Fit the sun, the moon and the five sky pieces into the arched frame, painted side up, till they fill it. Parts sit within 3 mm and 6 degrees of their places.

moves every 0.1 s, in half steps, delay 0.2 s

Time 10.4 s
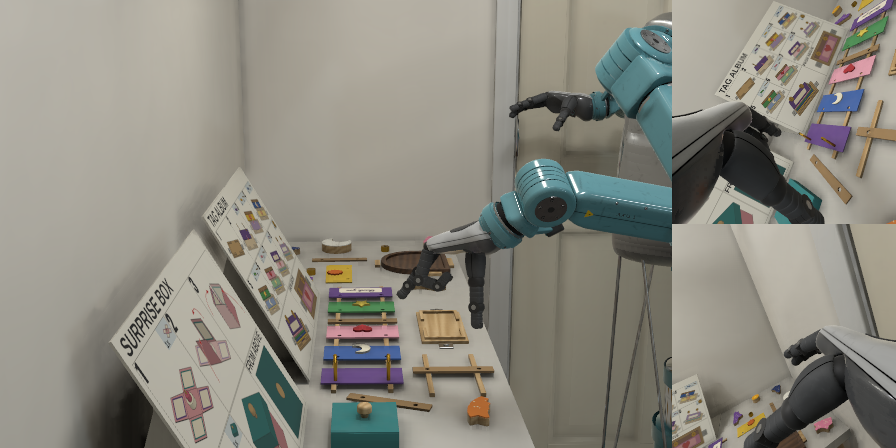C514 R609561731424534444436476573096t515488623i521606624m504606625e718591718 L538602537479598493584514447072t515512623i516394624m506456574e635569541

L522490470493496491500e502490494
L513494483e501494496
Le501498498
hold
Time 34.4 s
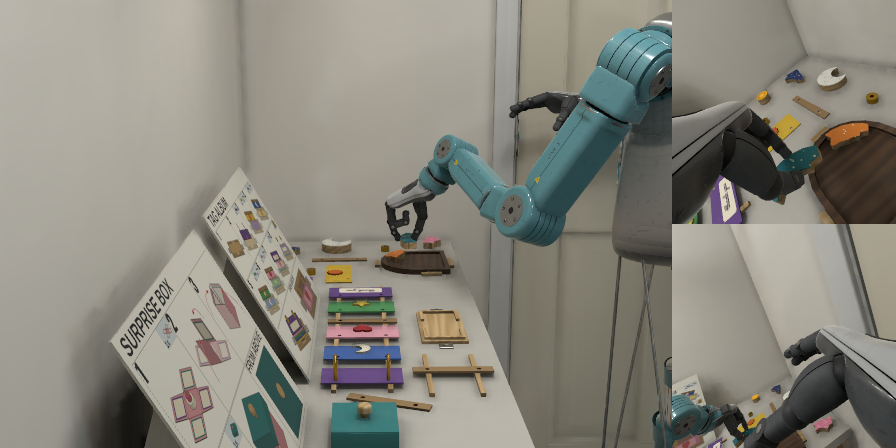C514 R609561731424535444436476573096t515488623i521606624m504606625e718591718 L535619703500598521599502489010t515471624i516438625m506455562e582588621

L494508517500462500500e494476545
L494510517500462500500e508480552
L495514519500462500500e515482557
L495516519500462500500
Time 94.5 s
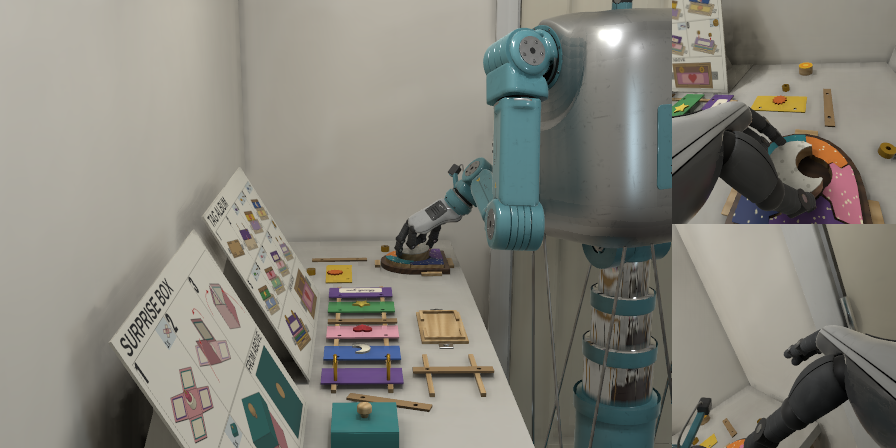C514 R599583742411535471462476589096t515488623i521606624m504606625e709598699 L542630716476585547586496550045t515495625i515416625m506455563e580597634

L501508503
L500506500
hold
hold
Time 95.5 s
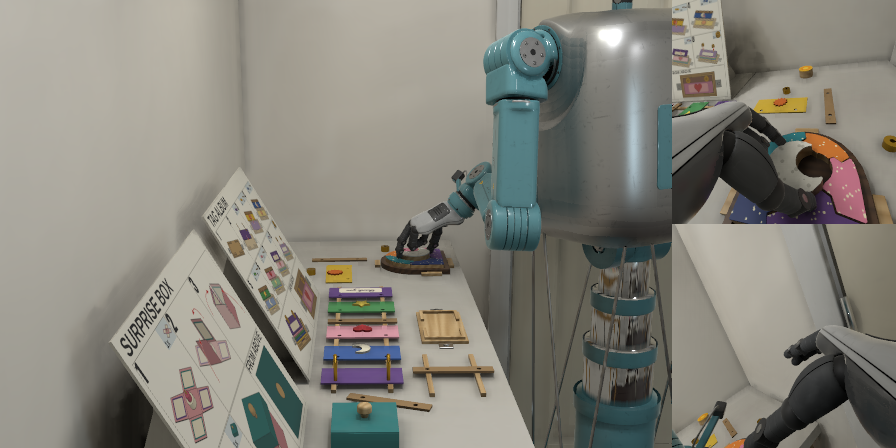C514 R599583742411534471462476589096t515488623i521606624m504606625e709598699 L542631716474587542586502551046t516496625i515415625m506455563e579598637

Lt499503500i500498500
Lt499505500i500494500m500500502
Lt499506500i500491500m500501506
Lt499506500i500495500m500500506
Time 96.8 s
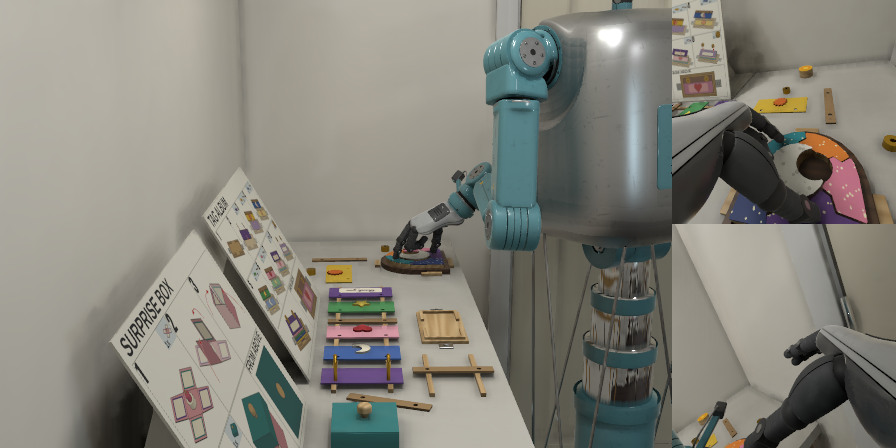C514 R599583742411534471462476589096t515488623i521606624m504606625e709598699 L542631716474587542586502551058t515504624i515406625m506456574e579598637

L494456500500498500500t500498500
L474438501502494501500t500497500
L451430499501490503500t500499500i500502500e475504527
L424442497501484503500t500494500i500508500e462504533
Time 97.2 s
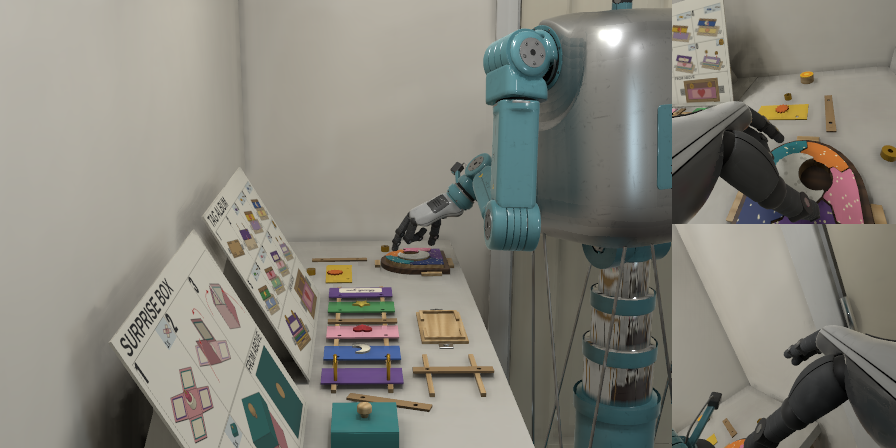C514 R599583742411534471462476589096t515488623i521606624m504606625e709598699 L538621716472586542585502553055t515501624i515406625m506456574e579598638

L404460499503478503500t500489500i500512500e458502538
L394476497505476504500t500489500i500505500e456500537
L391484496505476504500t500496500i500504500e468500541
L389492495502474505500t500497500i500502500e480502548
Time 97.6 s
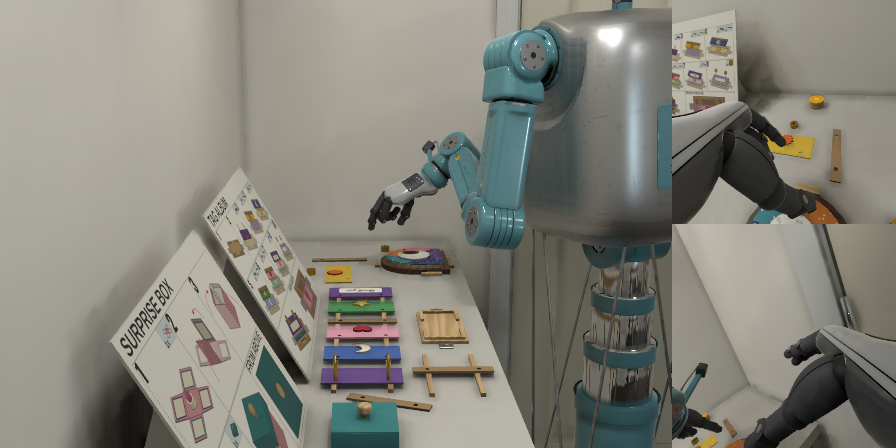C514 R599583742411535471462476589096t515488623i521606624m504606625e709598699 L518613716464585539576502565040t515491625i515416625m506456574e570599646

L391498496502474505500t500497500e476498549
L391504496504476506500
L388508497504476506500i500504500m500500499
L390514497502476505500i500501500m499500500
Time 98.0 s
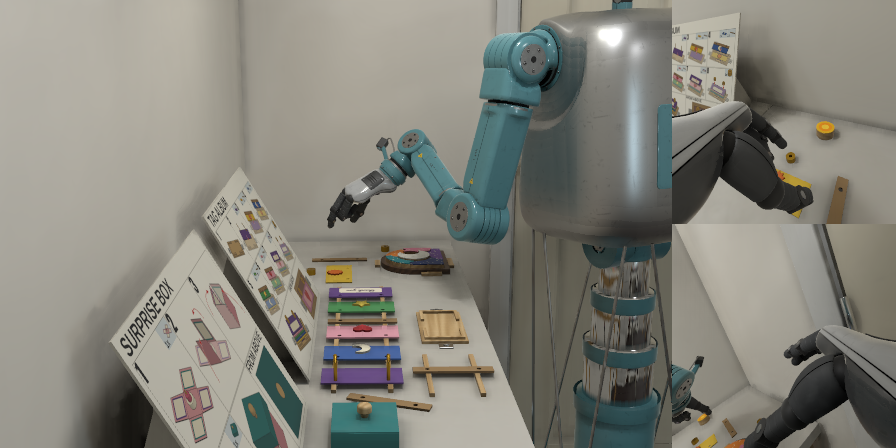C514 R599583742411534471462476589096t515488623i521606624m504606625e709598699 L497613715456583534564502577037t515489625i515418625m506456574e564598656

L394518497502476505500t500497500i500503500m500500499e449482545
L405524497502478505500t500499500i500498500m500500501e454480538
L420528496502482505500e461480535
L448530498500488504500t500501500
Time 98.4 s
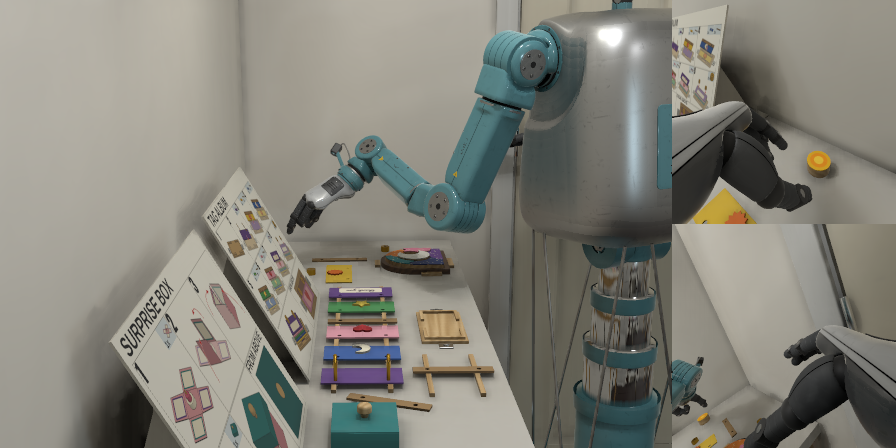C514 R599583742411535471462476589096t515488623i521606624m504606625e709598699 L474617714449581528550502587034t515487625i515420626m506456574e554595665

L468528499501492503500
L487518500
hold
L500502500
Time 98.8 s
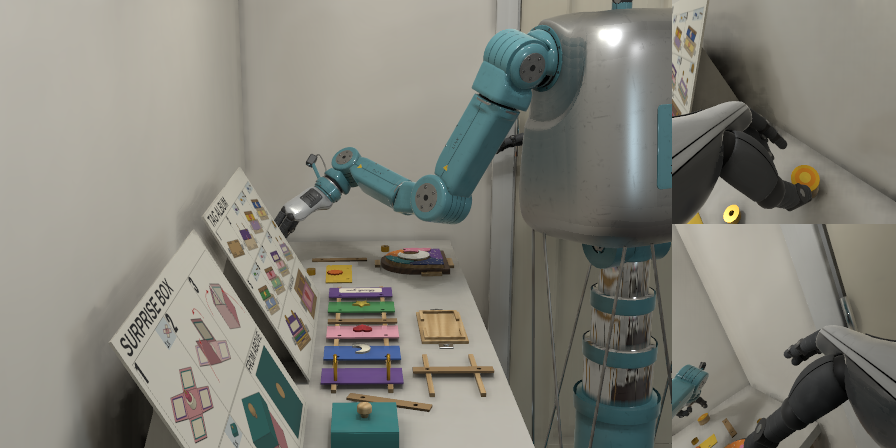C514 R599583742411534471462476589096t515488623i521606624m504606625e709598699 L466622714446580525544502590035t515488625i515418625m506456575e551592669

hold
hold
L495510502
L490522505
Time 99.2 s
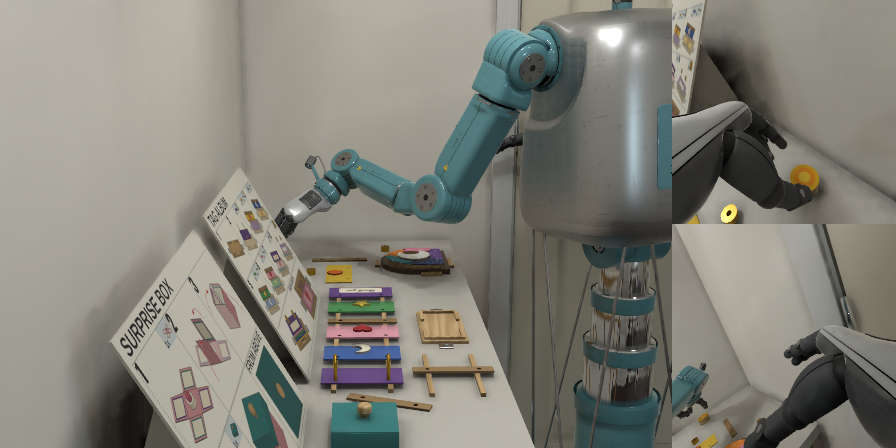C514 R599583742411534471462476589096t515488623i521606624m504606625e709598699 L466622714445580525544502590035t515488625i515418625m506456575e551592669

L483532506
L478534507m500500499
L481532506
L486528503
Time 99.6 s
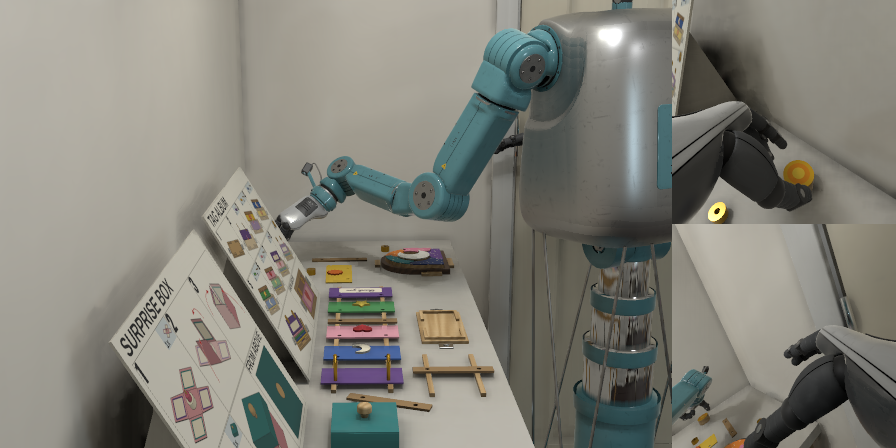C514 R599583742411535471462476589096t515488623i521606624m504606625e709598699 L462629715445580525544502590035t515488625i515418625m506456574e549591672

L493522502
L497516501
hold
hold
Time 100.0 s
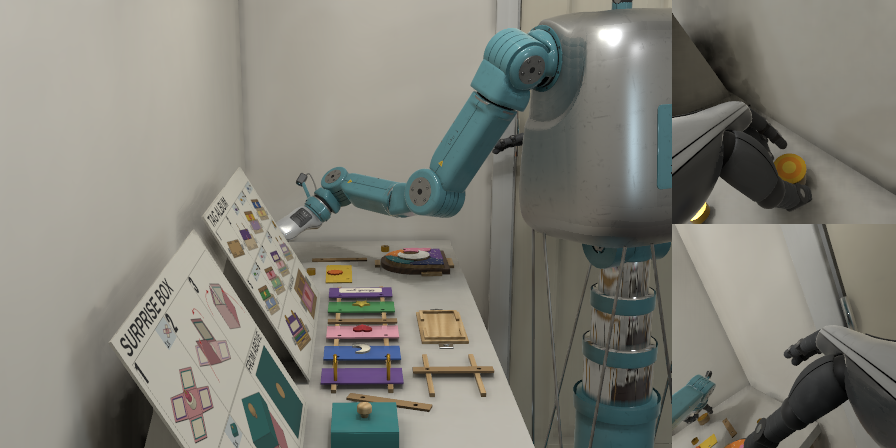C514 R599583742411535471462476589096t515488623i521606624m504606625e709598699 L461633715445580525544502590035t515488625i515418625m506456574e548590674

hold
Lt500495500i500506500
Lt500489500i500511500
Lt500489500i500512500
Lt500499500i500502500
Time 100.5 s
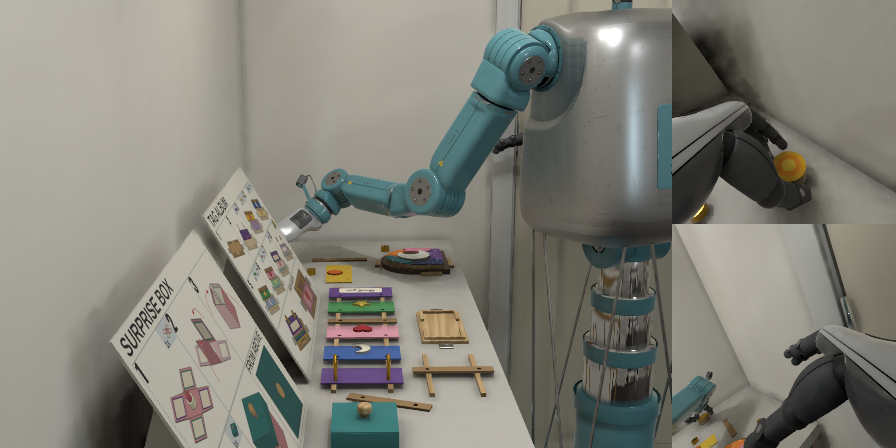C514 R599583742411534471462476589096t515488623i521606624m504606625e709598699 L461633715445580525544502590025t515481625i515426626m506456574e548590674

Lt501496499i501505499m500500499
Lt501491498i501510498m500500497
Lt501487497i501513497
Lm500500497
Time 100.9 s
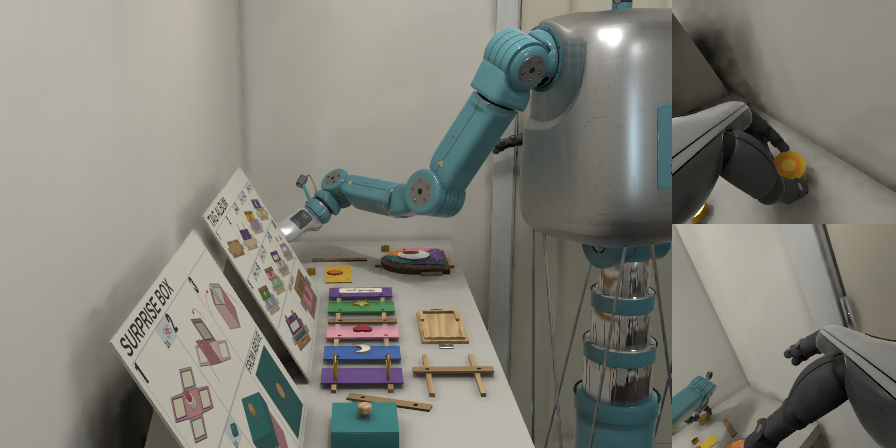C514 R599583742411534471462476589096t515488623i521606624m504606625e709598699 L461633715445580525544502590022t515479624i515428625m506456573e548590674

Lt501487498i502514497m500500497
Lm500500497
Lm500500497
Lm500500497
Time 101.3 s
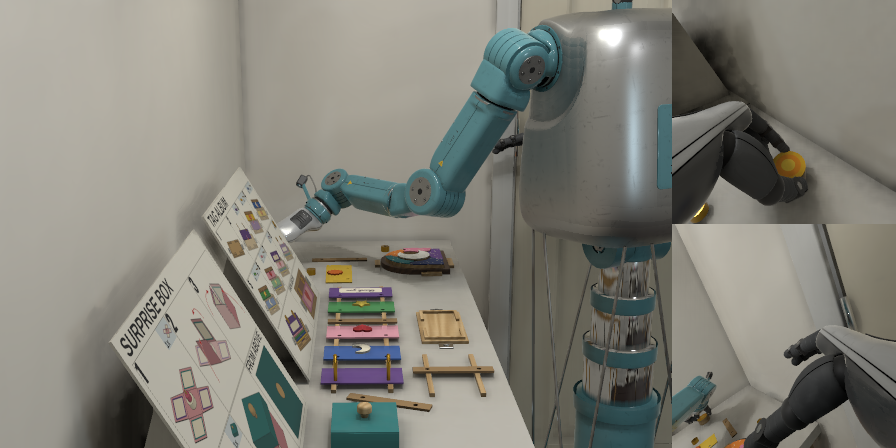C514 R599583742411534471462476589096t515488623i521606624m504606625e709598699 L461633715445580525544502590021t515479624i516429625m506456569e548590674

hold
L500498500m500500497
L500480500
L504458500
L518434503499506502500m500499498
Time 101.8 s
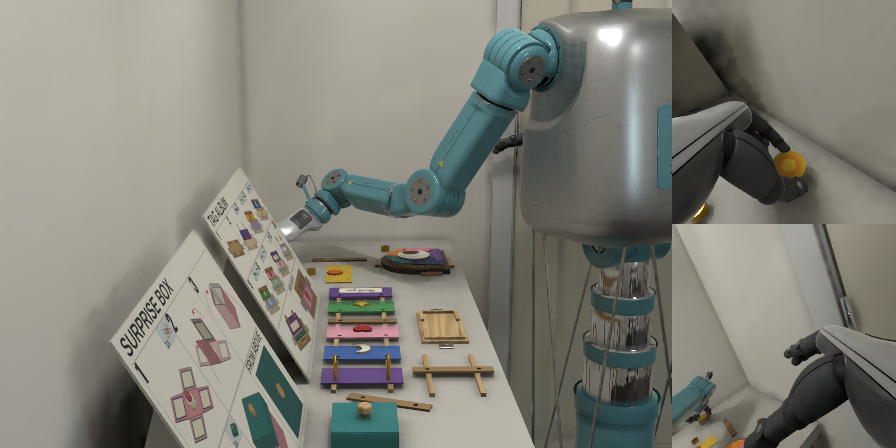C514 R599583742411534471462476589096t515488623i521606624m504606625e709598699 L461633715445580525544502590021t515479624i516429625m506456565e548590674

L537424505499510502500e510512472
L561432508500516500500e521518461
L583446512500522500500
L600464514498528499500
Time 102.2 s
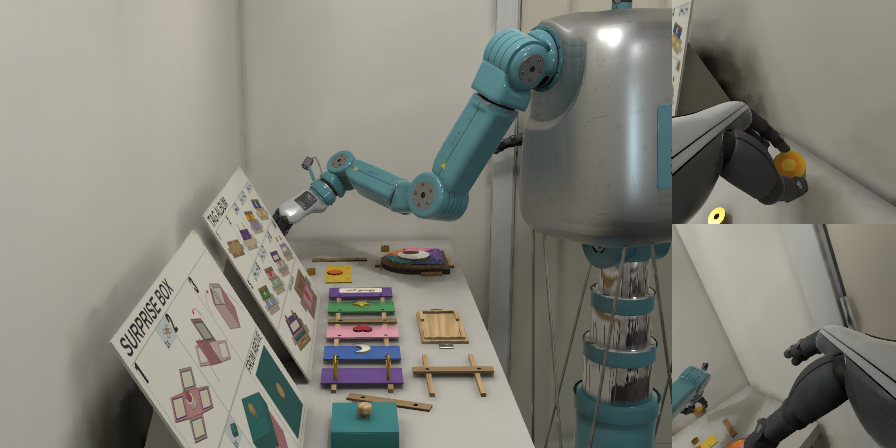C514 R599583742411534471462476589096t515488623i521606624m504606625e709598699 L466619716446580527548503587022t515479624i516429625m506455563e551593668

L606478514498528499500
L606490514500528500500e548518452
L608496514500528500500e544512450
L608502513500530500500e546510451
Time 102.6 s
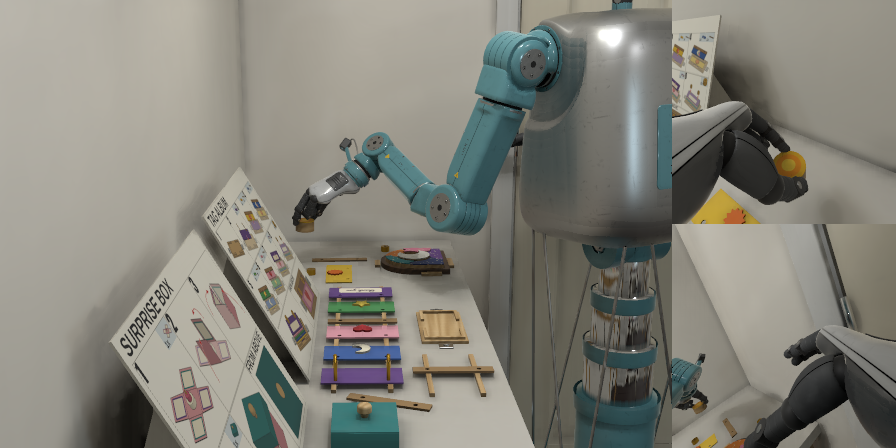C514 R599583742411534471462476589096t515488623i521606624m504606625e709598699 L488612719452580537564503576022t515479624i516429625m506455562e561598658

L608508514500530500500e547508454
L608514514500528500500e546504457
L606518514498528499500e531498456
L602524512500528500500e519496454
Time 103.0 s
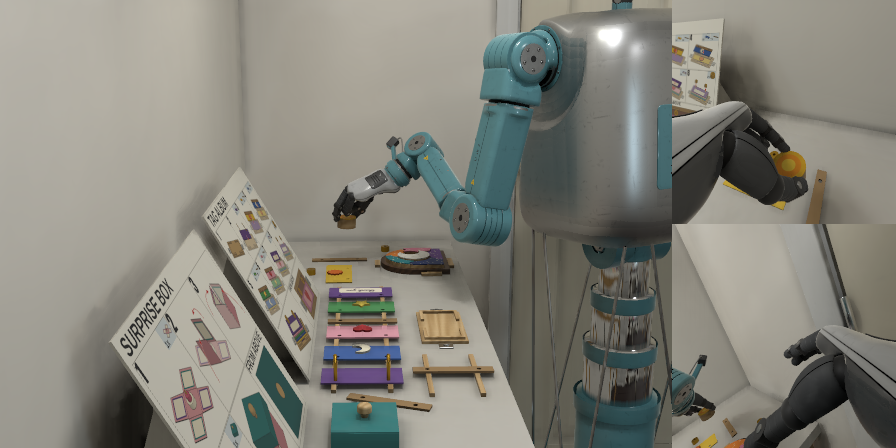C514 R599583742411534471462476589096t515488623i521606624m504606625e709598699 L511612722461580546579503561022t515479624i516429625m506455562e571599648

L598532511500526500500e512494457
L582540509501522498500e513494466
L561542508501516498500e515494476
L538540506500510500500e513496483
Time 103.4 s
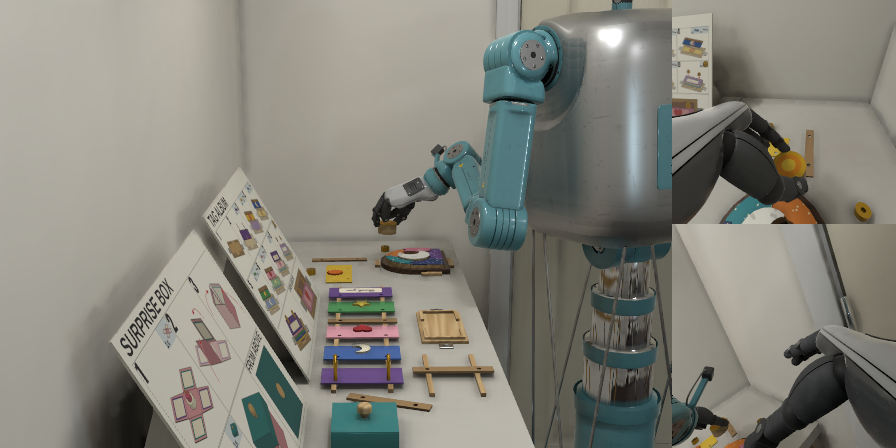C514 R599583742411535471462476589096t515488623i521606624m504606625e709598699 L532618725470580552589504545022t515479624i516429625m506455562e574598639

L519532501500506500500
L506518500
hold
L500500500
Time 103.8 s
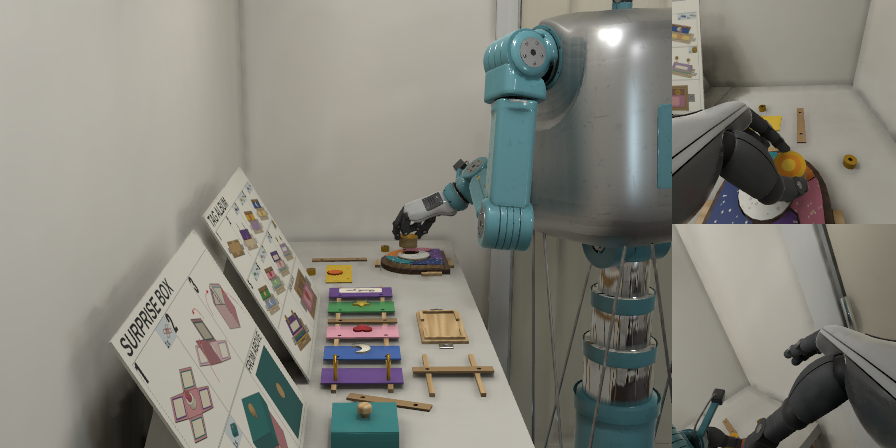C514 R599583742411534471462476589096t515488623i521606624m504606625e709598699 L540625725474580554592504539022t515479624i516429625m506455562e576598637

L500500500
hold
L498502499499500497500
L498502499496500494500
L498504499496500494500
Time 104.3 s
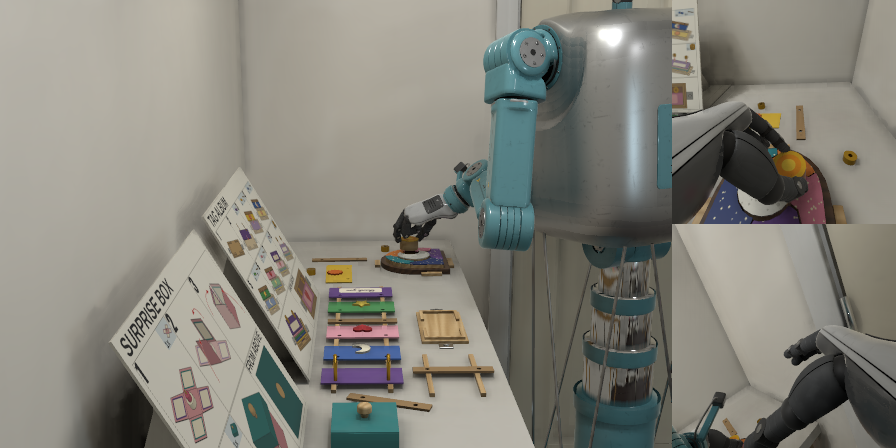C514 R599583742411534471462476589096t515488623i521606624m504606625e709598699 L540626725474580554592503539022t515479624i516429625m506455562e576598637

L498508499
L500508496
L503504493
L505502491
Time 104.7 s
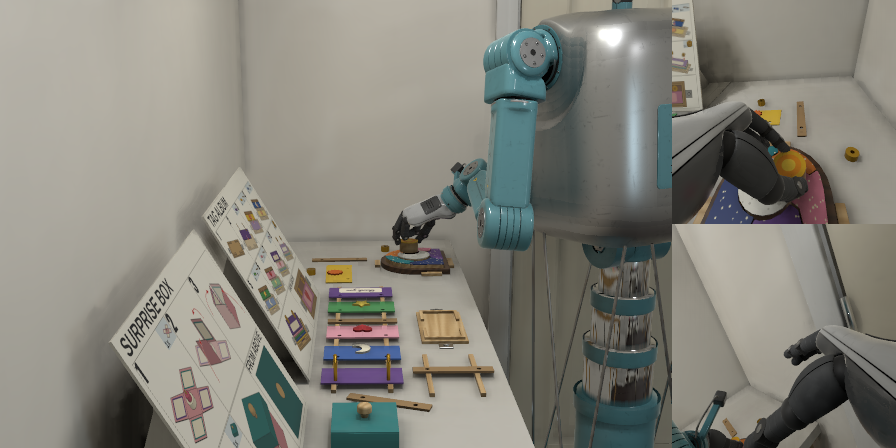C514 R599583742411534471462476589096t515488623i521606624m504606625e709598699 L539627725477582553592501539022t515479624i516429625m506455562e576598637

L505502491
L503504493
L501508496
L500512500
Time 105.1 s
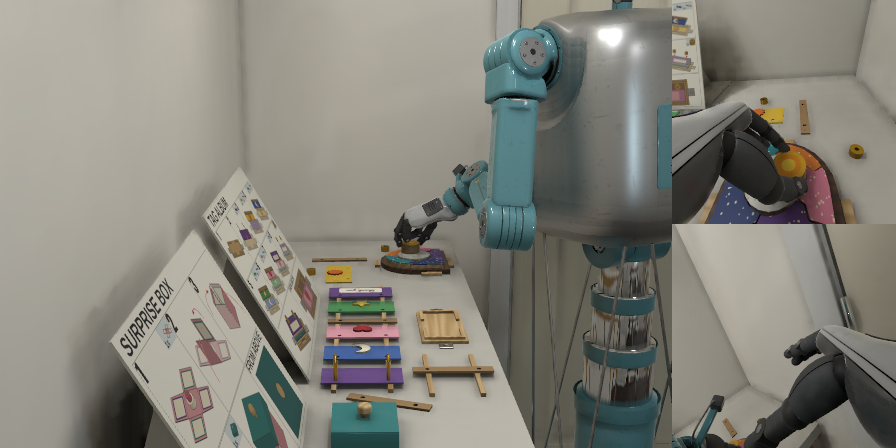C514 R599583742411534471462476589096t515488623i521606624m504606625e709598699 L540628723477582553592501539022t515479624i516429625m506455562e577597635

L499512502
L497512501
L497510501
hold
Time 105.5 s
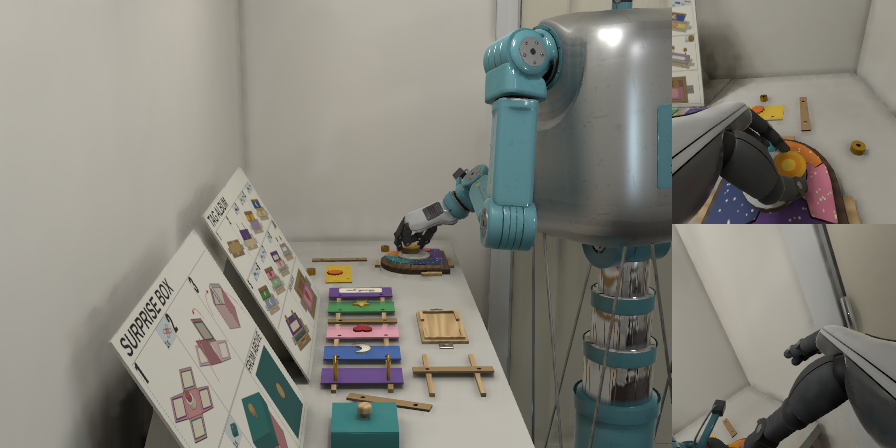C514 R599583742411534471462476589096t515488623i521606624m504606625e709598699 L540630723476582553592501539022t515479624i516429625m506455562e577597635

L500502500
hold
hold
Lt501492499i501508499
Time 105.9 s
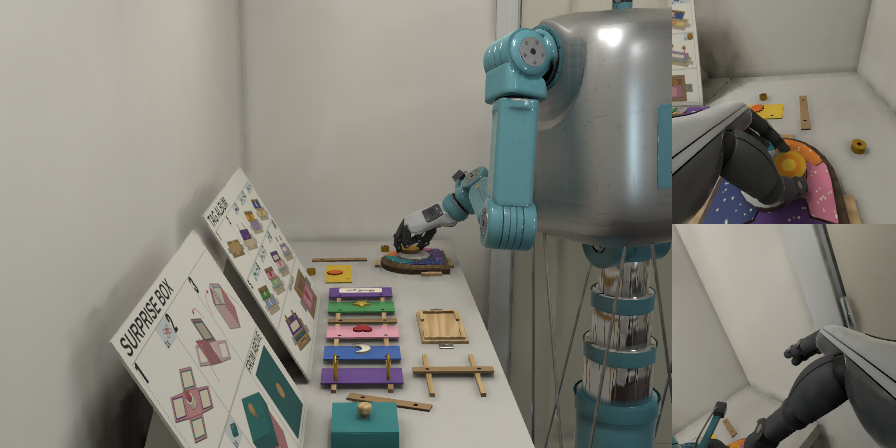C514 R599583742411534471462476589096t515488623i521606624m504606625e709598699 L540631723477582553592501539022t516479624i516429625m506455562e577597635

Lt500499500i500501500
Lt500501500i500499500
Lt500501500i500499500
Lt500502500i500498500
Lt499503500i500498500
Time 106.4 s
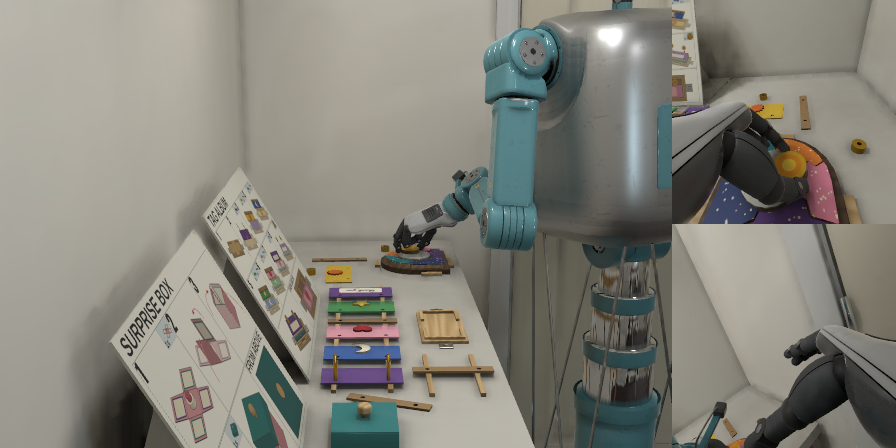C514 R599583742411534471462476589096t515488623i521606624m504606625e709598699 L540631723477582553592501539024t516480625i516427625m506455562e577597635

Lt499506500i500494500m500501503
Lm500501506
Lt498506500i499497500m500500507
Lt498505500m500500506
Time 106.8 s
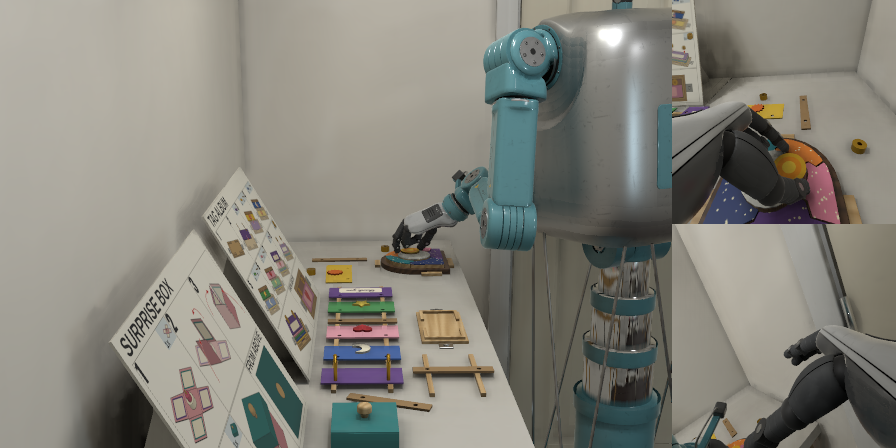C514 R599583742411534471462476589096t515488623i521606624m504606625e709598699 L540631723477582553592501539029t516483624i516422625m506456567e577597635

L502492501t498505500m500500506
L502472501
L509448499t499500500e498502506
L527428495t500498500m500500501e506504507
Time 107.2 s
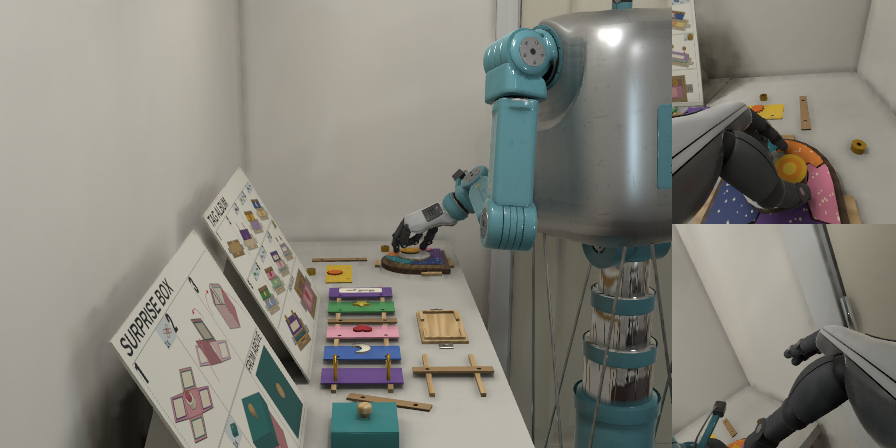C514 R599583742411534471462476589096t515488623i521606624m504606625e709598699 L540627723477582553592501539034t514488624i515421625m506456573e577597635

L544418491t501497500e517504511
L553424490e527504514
L550438491
L541456492
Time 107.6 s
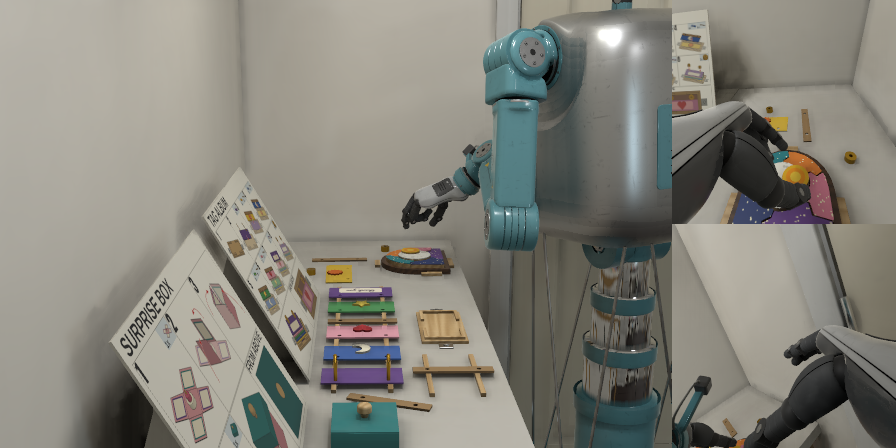C514 R599583742411534471462476589096t515488623i521606624m504606625e709598699 L548613722477582553592501539032t515486624i515422625m506456574e580598637

L527474495
L513488499
hold
hold
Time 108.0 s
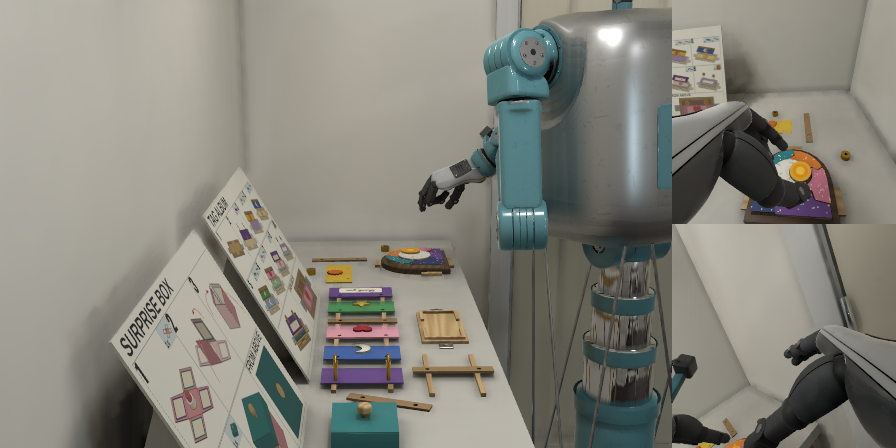C514 R599583742411534471462476589096t515488623i521606624m504606625e709598699 L555606720477582553592501539031t515485624i515422625m506456574e584599639

hold
hold
hold
hold
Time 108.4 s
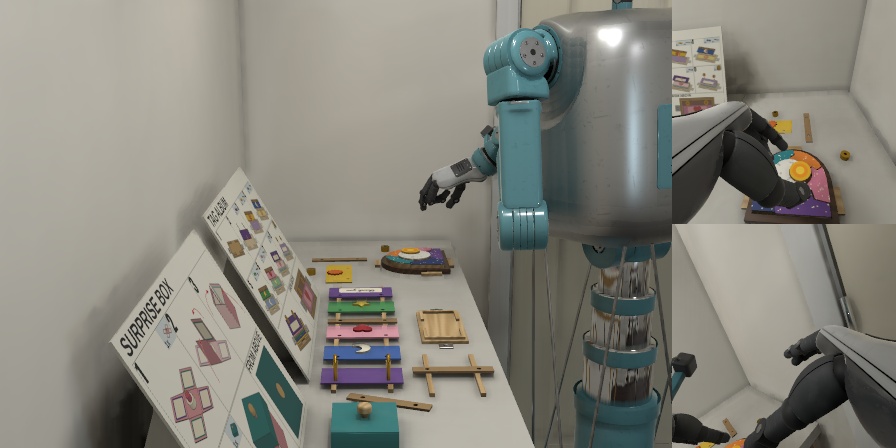C514 R599583742411534471462476589096t515488623i521606624m504606625e709598699 L555606720477582553592501539031t515485624i515422625m506456574e584599639

hold
hold
hold
hold
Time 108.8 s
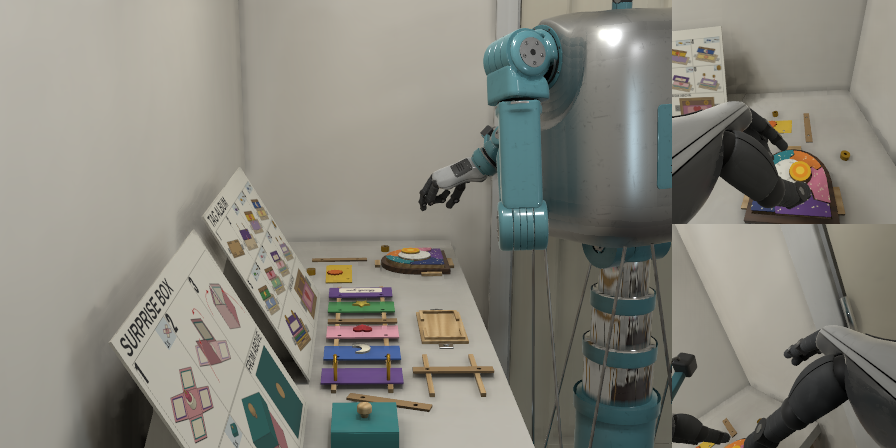C514 R599583742411534471462476589096t515488623i521606624m504606625e709598699 L555606720477582553592501539031t515485624i515422625m506456574e584599639

done
